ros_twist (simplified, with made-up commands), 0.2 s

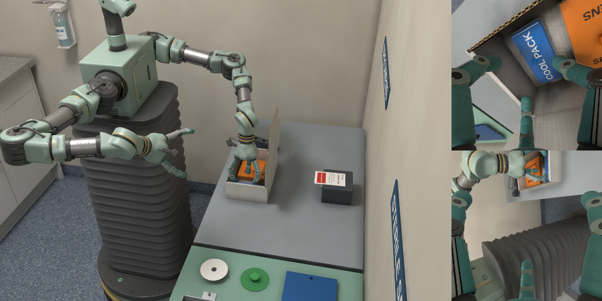R 338 -311 340, 35 74 -57, -54 -34 -77, 142, tips 0 -82 147, 71 41 147, -71 41 147. L 513 -85 85, 0 -17 -99, 1 99 -17, 74, tips 0 46 147, 39 -23 147, -39 -23 147. Base. Camera 825 -1433 1191, -23 78 -58, 97 25 -4

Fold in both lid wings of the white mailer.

right_twist: {linear: {x: 0.031, y: 0.007, z: -0.011}, angular: {x: 0.18, y: 0.02, z: 0.00}}
right_gripper: {position: 0.130}
right_thumb: {thumb_x: 0.000, thumb_y: 0.060, thumb_z: 0.000}
right_index: {index_x: -0.050, index_y: -0.030, index_z: 0.000}
right_middle: {middle_x: 0.050, middle_y: -0.030, middle_z: 0.000}
left_twist: {linear: {x: -0.007, y: 0.037, z: 0.043}, angular: {x: -0.07, y: -0.09, z: -0.13}}
left_gripper: {position: 0.065}
left_thumb: {thumb_x: 0.000, thumb_y: -0.025, thumb_z: -0.001}
left_index: {index_x: -0.018, index_y: 0.015, index_z: 0.002}
left_middle: {middle_x: 0.019, middle_y: 0.018, middle_z: 0.002}
cmd_vel: {linear: {x: 0.000, y: 0.000}, angular: {z: 0.00}}
